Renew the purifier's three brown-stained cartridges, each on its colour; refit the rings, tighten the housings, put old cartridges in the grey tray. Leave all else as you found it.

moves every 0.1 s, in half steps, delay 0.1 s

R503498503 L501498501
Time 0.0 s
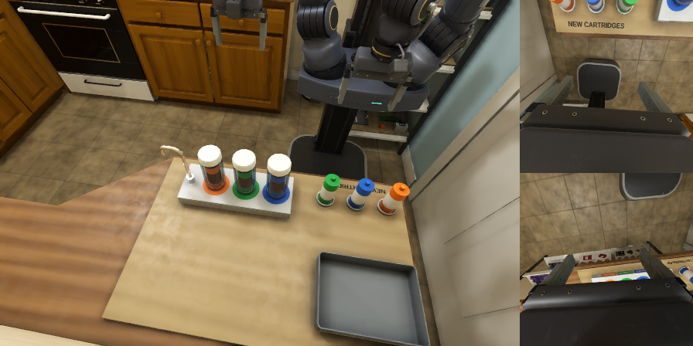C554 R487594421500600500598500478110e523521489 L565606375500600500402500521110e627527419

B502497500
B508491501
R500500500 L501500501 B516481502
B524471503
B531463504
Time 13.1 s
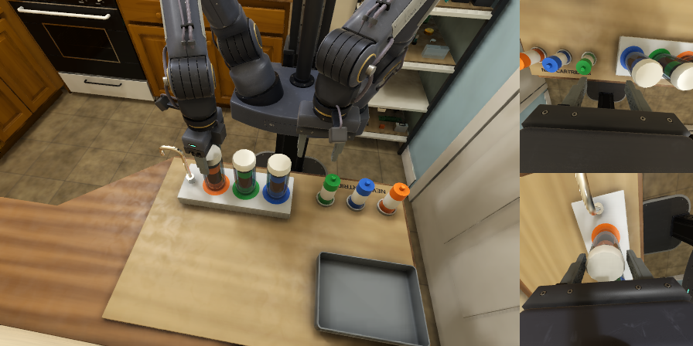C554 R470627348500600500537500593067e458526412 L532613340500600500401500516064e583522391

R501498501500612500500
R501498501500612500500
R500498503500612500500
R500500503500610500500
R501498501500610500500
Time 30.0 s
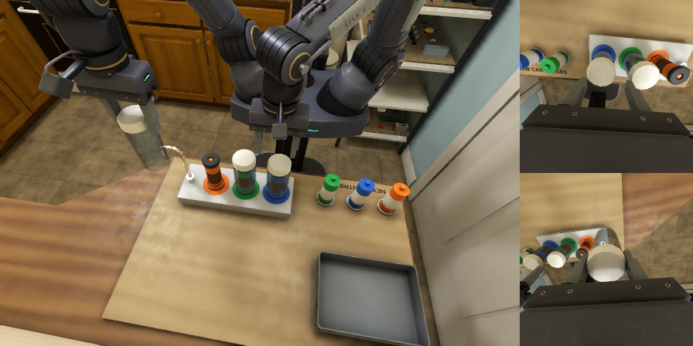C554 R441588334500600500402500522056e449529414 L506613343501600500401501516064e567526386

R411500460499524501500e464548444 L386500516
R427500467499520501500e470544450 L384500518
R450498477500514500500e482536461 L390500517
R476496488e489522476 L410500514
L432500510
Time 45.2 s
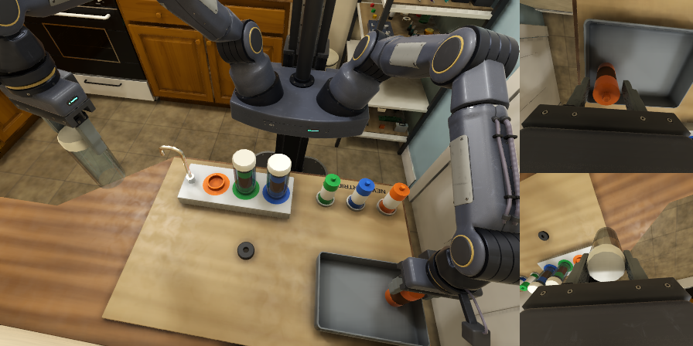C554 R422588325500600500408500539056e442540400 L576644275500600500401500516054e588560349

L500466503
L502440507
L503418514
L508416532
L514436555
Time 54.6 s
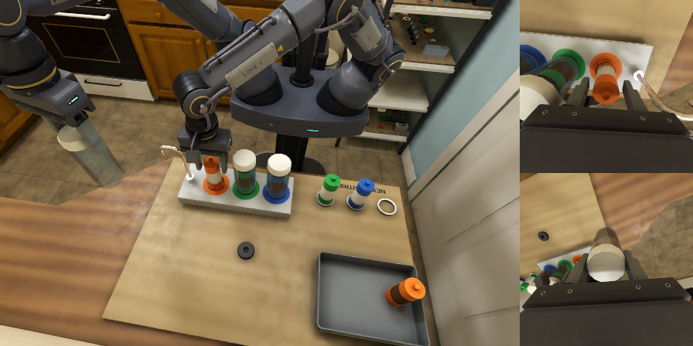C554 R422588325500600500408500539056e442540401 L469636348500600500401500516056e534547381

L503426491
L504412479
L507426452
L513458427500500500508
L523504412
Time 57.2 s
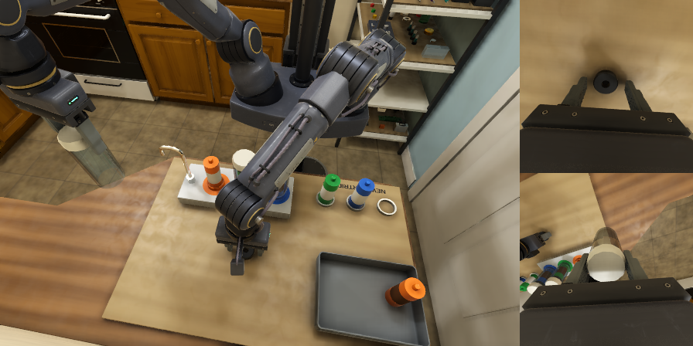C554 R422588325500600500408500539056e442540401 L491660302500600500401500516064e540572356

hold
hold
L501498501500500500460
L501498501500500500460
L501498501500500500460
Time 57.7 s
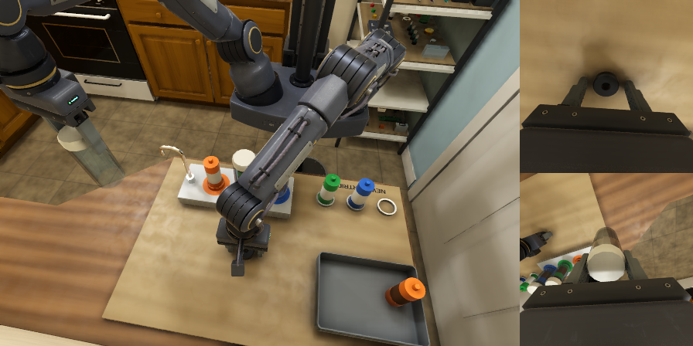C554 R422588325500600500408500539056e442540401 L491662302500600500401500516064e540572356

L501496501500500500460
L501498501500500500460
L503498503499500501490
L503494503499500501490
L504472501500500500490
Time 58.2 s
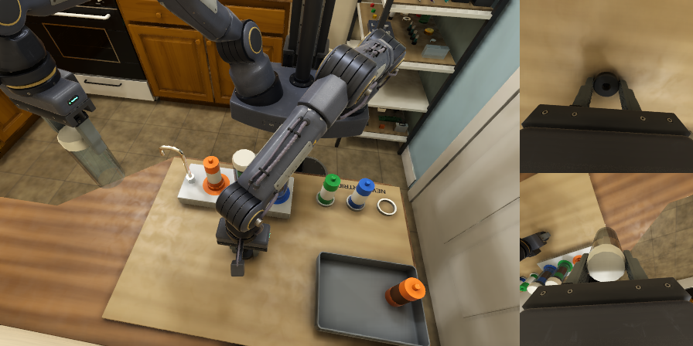C554 R422588325500600500408500539056e442540401 L491661302500600500401500516042e540573356

L502448504
L491420516
L480404530
L469404548
L458412562
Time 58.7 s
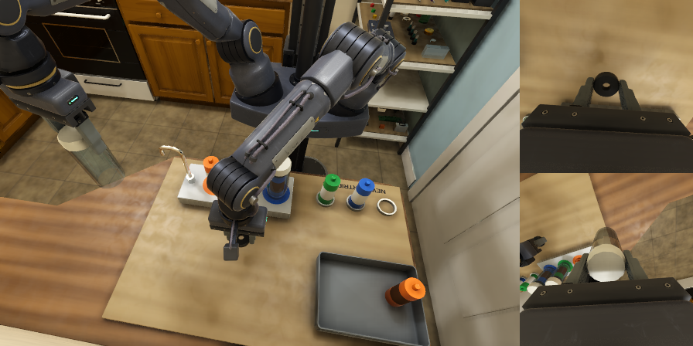C554 R422588325500600500408500539056e442540401 L488644306500600500401500515042e541565359

L451424572
L450430576
L453436585
L459444593e493462543
L466456600
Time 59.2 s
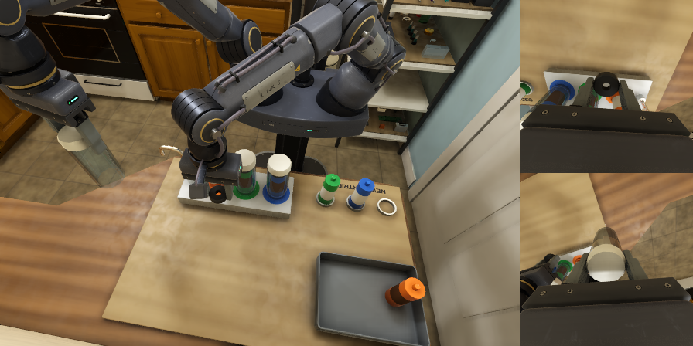C554 R422588325500600500408500539056e442540401 L475626325500600500401500516042e537553371

L472468603
L483480588
L491490568
L498496540
hold
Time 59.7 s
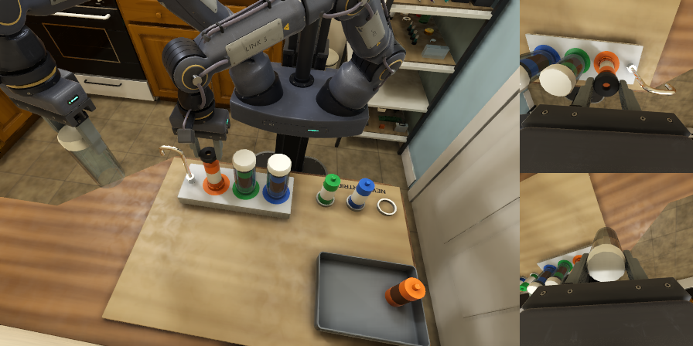C554 R422588325500600500408500539056e442540401 L469620347500600500401500516042e537543382

hold
hold
L501512501
L501524501
L503528503
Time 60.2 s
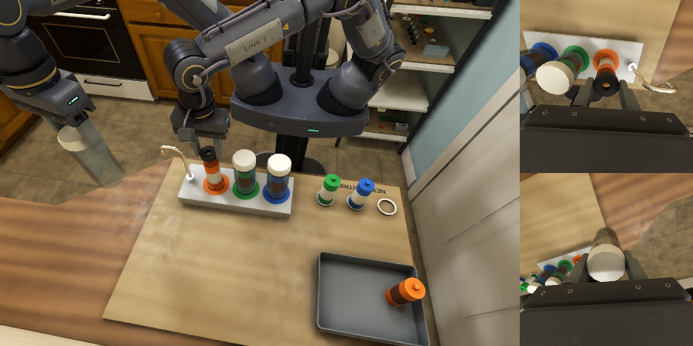C554 R422588325500600500408500539056e442540401 L469622347500600500401500516042e537543382

L504524501
L504520501
L501516501
L501508501
hold
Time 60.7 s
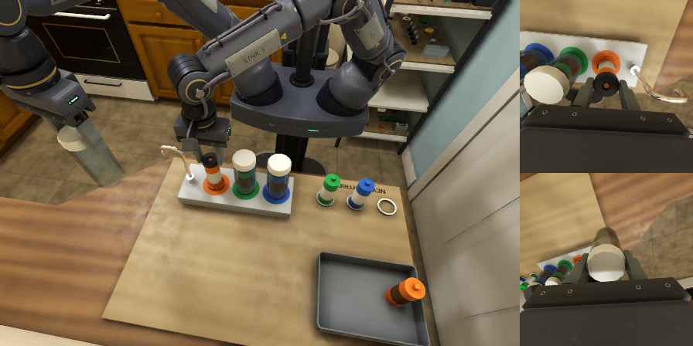C554 R422588325500600500408500539056e442540401 L469628347500600500401500516042e536545382

hold
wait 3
L503498503500500500516
hold
hold
L501498501
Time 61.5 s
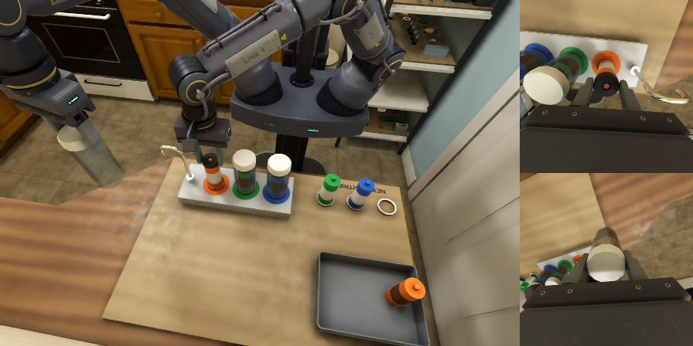C554 R422588325500600500408500539056e442540401 L469628347500600500401500516050e536545382

hold
hold
L503486503
L503462503
L501440501
L501430501
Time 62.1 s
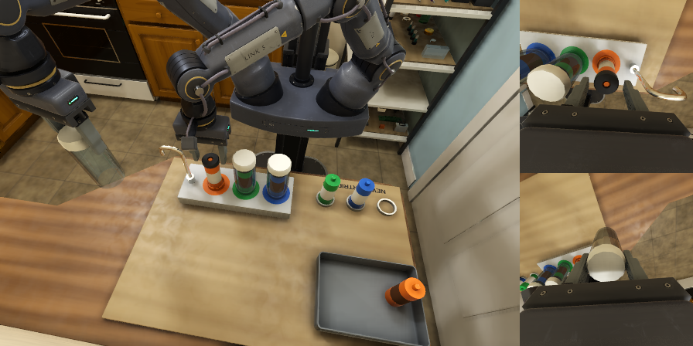C554 R422588325500600500408500539056e442540401 L469625347500600500401500515058e536544382

L513434501499500501506
L532452498
L563472494500500500500
L592488487
R513498507500498500500 L613498485
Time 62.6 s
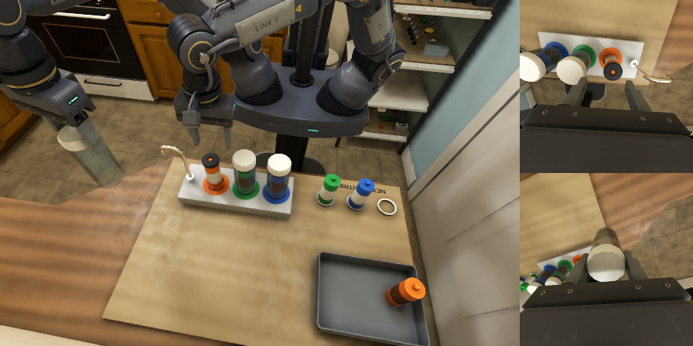C554 R422588325500600500408500539056e442540401 L475611347500600500401500516064e543537384

R534500516500492500500 L618502485
R559500528500486500500 L620502487
R580500537500480500500 L618502488
R592502543500478500500 L620502487
R596504544500476500500 L620502484
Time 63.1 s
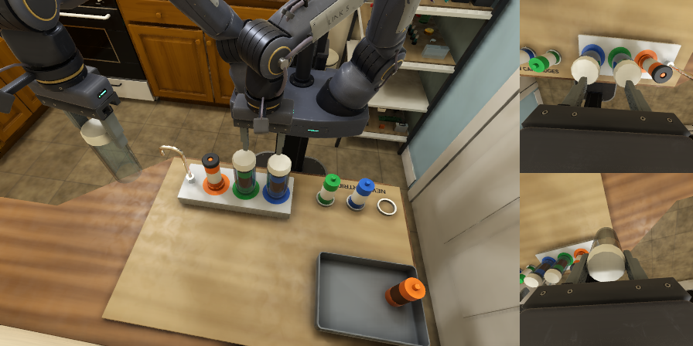C554 R432589330500600500405500530056e444534408 L504612343499600500401499516064e565527386

R593502544500476500500 L617502484
R593502544500476500500 L616502485
R593502544500478500500 L614502487
R593504544500478500500 L617502487
R580502537500480500500 L602502489
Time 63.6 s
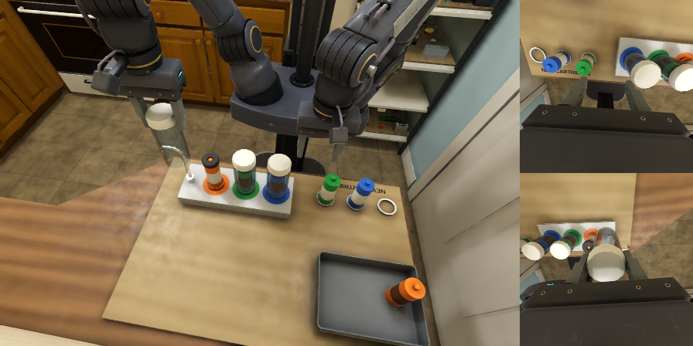C554 R456590341499600500400499509056e449527419 L535613339499600500401499516064e585522391

R565502531501484499500 L585502489
R540500521501490499500 L555500494
R517500511 L524500498
R504498504500498500500
hold
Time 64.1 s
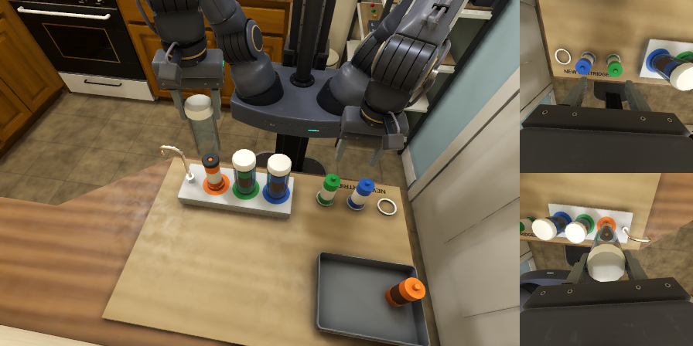C554 R470591348500600500400500497056e451525424 L553613337499600500401499516064e594521394

hold
hold
R499498501
hold
hold
hold
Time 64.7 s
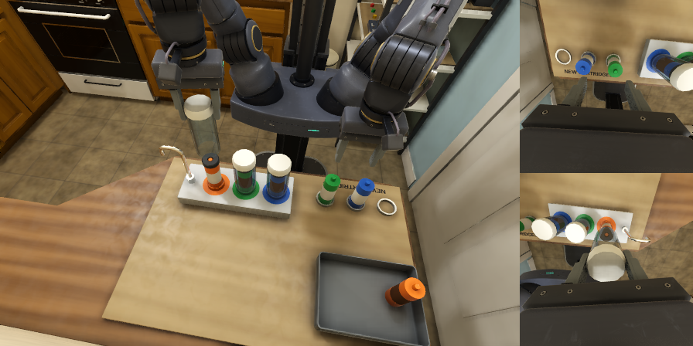C554 R470591348500600500400500497056e451525423 L553613336500600500401500516064e594521394

R500516503
R500534503
R500544503
R502548504
R502552504
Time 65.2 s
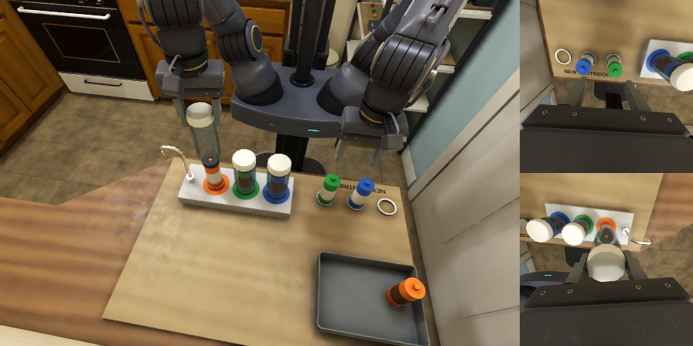C554 R469597348500600500400500497056e451525422 L553613336500600500401500516064e594521394

R500556503
R500568500
R501578501
R501574501
R500562503
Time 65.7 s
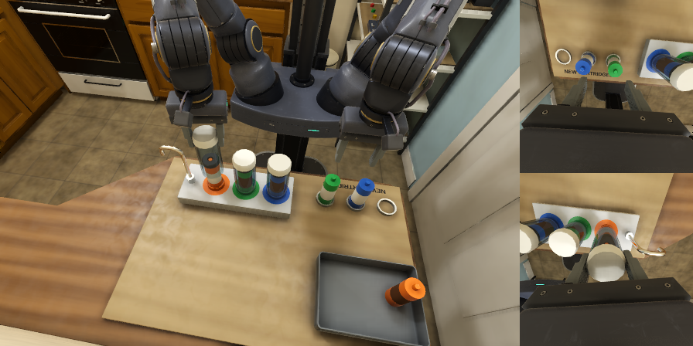C554 R470614348500600500400500497056e449528418 L553613336500600500401500516064e594521394

R500542503
R500526503
R501520501
R501516501500508500500
R501510501500544500500
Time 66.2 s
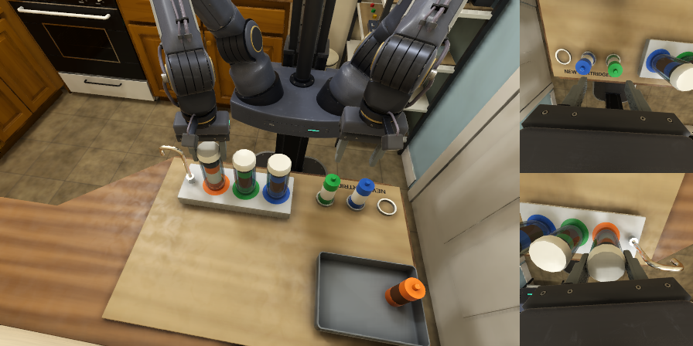C554 R469625348500600500400500497056e447530413 L553613336500600500401500516064e594521394

R501502501499584499500
R500502500499606499500
R500502500500614500500
R499502501499614501500
R499502501499612501500
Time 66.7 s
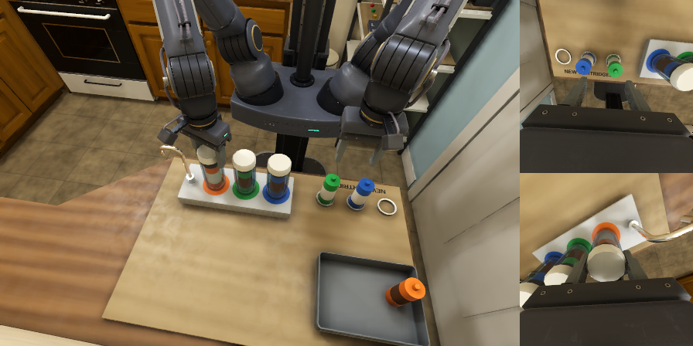C554 R470626348500600500421500562056e450529413 L553613336500600500401500516064e594521394

R499502501499614501500
R499500501499614501500
R497500503499614501500
R497500503499612501500
R497500503499612501500
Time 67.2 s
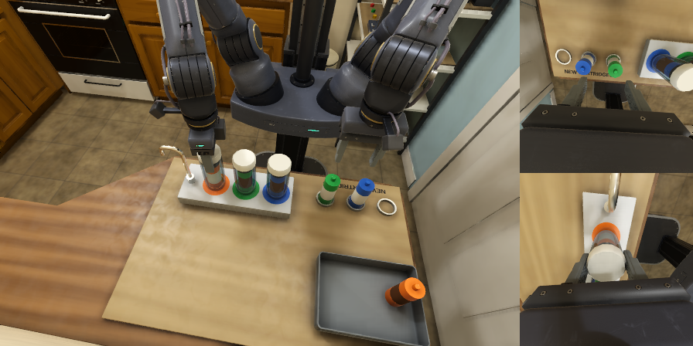C554 R470627347500600500509500600056e454527413 L553613336500600500401500516064e594521394

R499500504499612501500
R499500504499614501500 L500498503
R497500506500610500500
R497500506500610500500
R499500507500612500500
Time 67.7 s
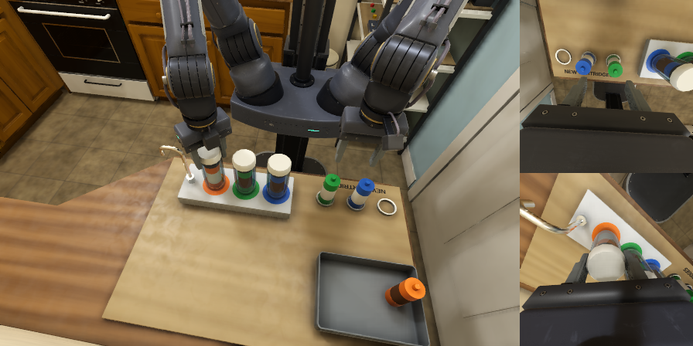C554 R470627347500600500588500547056e459525412 L553613336500600500401500516064e594521394

R500500506500614500500
R500500506500610500500
R502500507500610500500
R502500507500614500500
R502500507500612500500
